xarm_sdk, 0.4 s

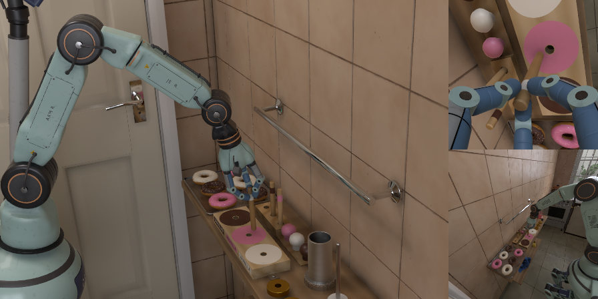R 501 -51 152, 28 -1 -96, -75 62 -23, 9, tips 0 -11 146, 12 6 146, -12 6 146. Base. Camera 233 -1442 903, 14 90 -40, 98 -18 -7
arm.set_servo_cartesian([501.1, -51.2, 152.4, -166.7, 9.7, -127.6])
arm.set_gripper_position(54)
arm.move_thumb(0.0, -11.0, 146.0)
arm.move_index(11.7, 6.3, 146.0)
arm.move_middle(-11.6, 6.5, 146.2)
base.move(0.0, 0.0, 0.0)

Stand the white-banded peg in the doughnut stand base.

arm.set_servo_cartesian([504.0, -134.5, 154.5, -167.9, 8.1, -136.9])
arm.set_gripper_position(0)
arm.move_thumb(0.0, -0.6, 140.6)
arm.move_index(-2.2, -0.7, 138.2)
arm.move_middle(1.1, -1.0, 138.7)
base.move(0.0, -0.2, 0.0)
